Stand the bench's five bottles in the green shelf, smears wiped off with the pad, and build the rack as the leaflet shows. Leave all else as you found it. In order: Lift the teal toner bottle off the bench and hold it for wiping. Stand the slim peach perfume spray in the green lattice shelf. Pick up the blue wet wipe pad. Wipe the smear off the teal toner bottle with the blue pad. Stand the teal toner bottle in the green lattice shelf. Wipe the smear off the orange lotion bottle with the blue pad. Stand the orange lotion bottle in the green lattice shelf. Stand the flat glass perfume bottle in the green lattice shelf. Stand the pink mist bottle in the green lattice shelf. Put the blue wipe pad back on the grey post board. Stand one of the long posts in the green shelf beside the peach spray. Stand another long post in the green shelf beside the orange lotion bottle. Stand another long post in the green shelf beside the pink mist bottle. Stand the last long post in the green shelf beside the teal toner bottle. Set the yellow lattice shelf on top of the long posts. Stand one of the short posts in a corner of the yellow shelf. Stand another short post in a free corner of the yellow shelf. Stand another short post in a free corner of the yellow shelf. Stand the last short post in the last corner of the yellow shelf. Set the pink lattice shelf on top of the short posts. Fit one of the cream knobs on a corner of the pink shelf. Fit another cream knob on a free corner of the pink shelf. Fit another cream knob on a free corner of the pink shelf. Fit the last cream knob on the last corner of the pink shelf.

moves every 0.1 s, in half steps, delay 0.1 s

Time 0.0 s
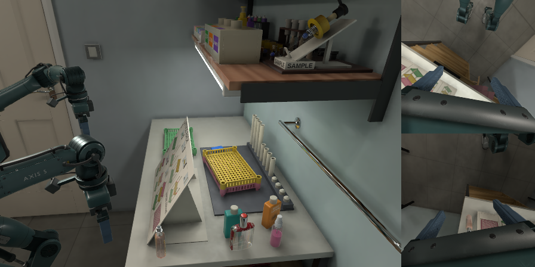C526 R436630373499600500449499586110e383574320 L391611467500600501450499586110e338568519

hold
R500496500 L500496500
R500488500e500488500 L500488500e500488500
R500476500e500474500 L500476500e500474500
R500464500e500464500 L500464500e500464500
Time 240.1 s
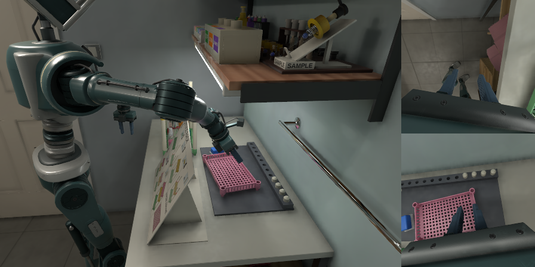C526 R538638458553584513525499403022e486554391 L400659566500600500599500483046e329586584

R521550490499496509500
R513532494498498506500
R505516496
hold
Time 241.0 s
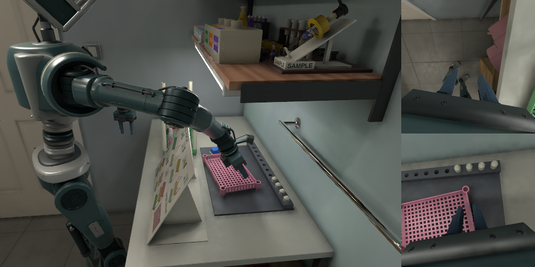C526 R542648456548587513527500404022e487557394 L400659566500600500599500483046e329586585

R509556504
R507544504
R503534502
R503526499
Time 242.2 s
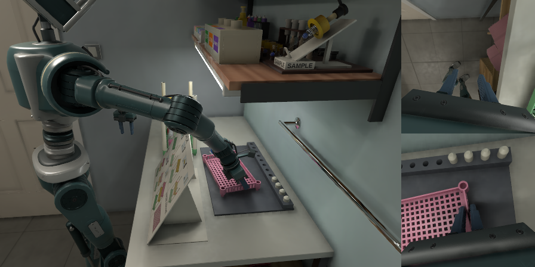C526 R545663457547587514528501404007e489565401 L400659566500600500599500483046e329586585

hold
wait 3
R499492502
R499482502
R500468500
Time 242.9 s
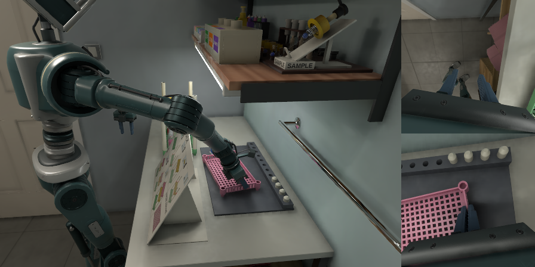C526 R545662457547587514528500404003e489564400 L400659566500600500599500483046e329586585

R497454501501504498500
R482432510502516501500
R466416519502530501500
R460410517501536498500e500462493
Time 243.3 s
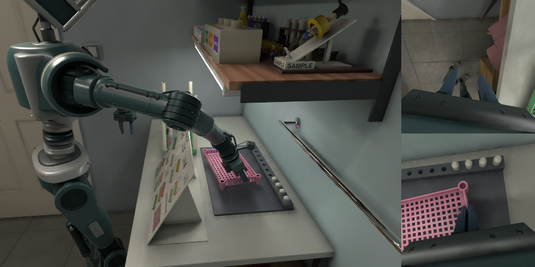C526 R543653457548587512523500403003e488560397 L400659566500600500599500483046e329586585

R461412513500538496500e499468494
R467416507503536492500e499476494
R470420502505536489500e497482493
R473424497505534484500e498484496
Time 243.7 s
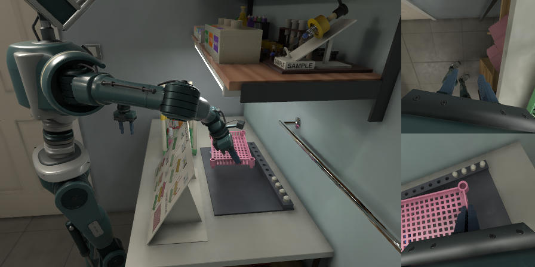C526 R535634460553585498496501400003e488554395 L400659566500600500599500483046e329586584

R475430494505532482500e498482496
R479434489506530480500
R482436484509528479500
R484438480511528476500
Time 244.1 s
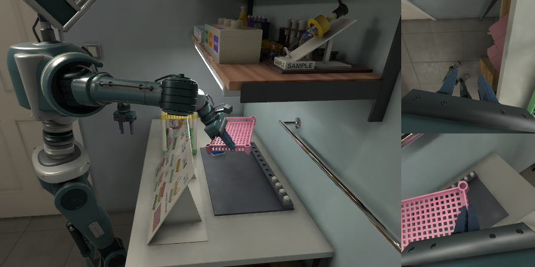C526 R529616458563577487470508405003e487550393 L400659566500600499599500483046e329587585

R483438479510526473500
R476434478510524473500
R467426481509520475500
R451418492506510483500
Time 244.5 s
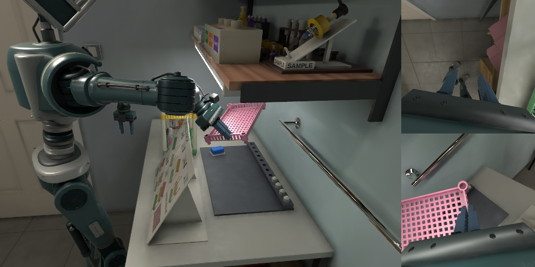C526 R526604453572566480457521412003e486549391 L400659566500600500599500483046e329587585

R437418509502500494500e500470504
R429422525496492507500
R423430538491484518500
R420436546490480527500e506438539
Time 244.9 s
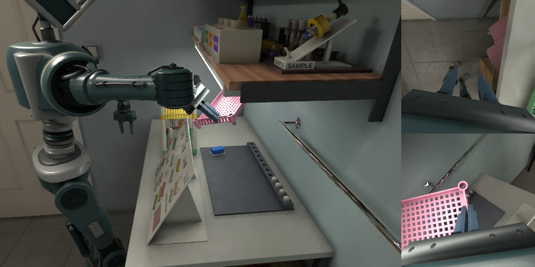C526 R513587454576562480456525413003e486543392 L400659566500600500599500483046e329586584

R418438549490478530500e498414544
R418440554492478531500e487402546
R418446561494476532500e479402548
R421452570495476530500e472406554
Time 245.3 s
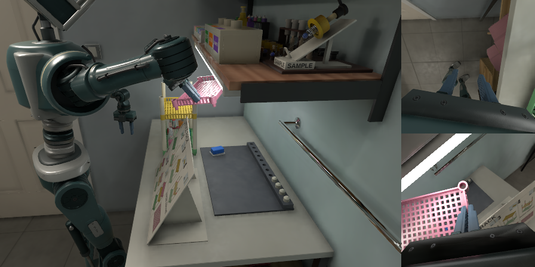C526 R496574464565575485467510406003e485527401 L400659566500600500599500483046e329586584

R426458578496476528500e476426563
R435470589498476525500e488454573
R447482601500476522500e496474583
R461500608502476516500e496486590
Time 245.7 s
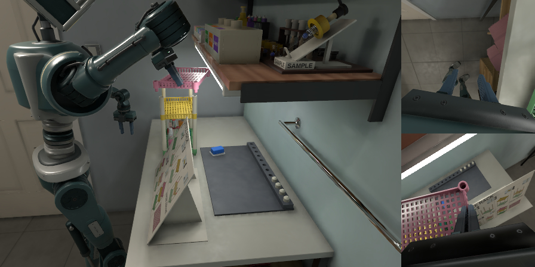C526 R481565479551586491482500402003e481511414 L400659566500600500599500483046e329586584

R473514611501478510500e497498593
R485524612502480504500e497508593
R496534609504482500500e495514589
R507542607504484498500
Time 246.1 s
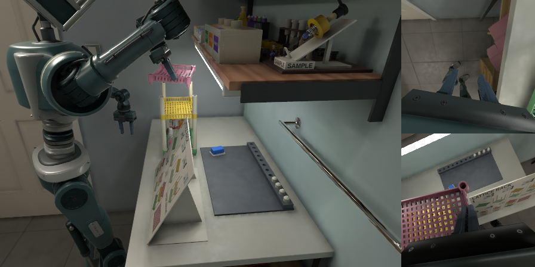C526 R474568505545589499499499400003e480511439 L400659566500600500599500483046e329586584

R516546601503484495500
R518546590503488492500e497540572
R519540574503490492500e495536559
R516530553503492495500
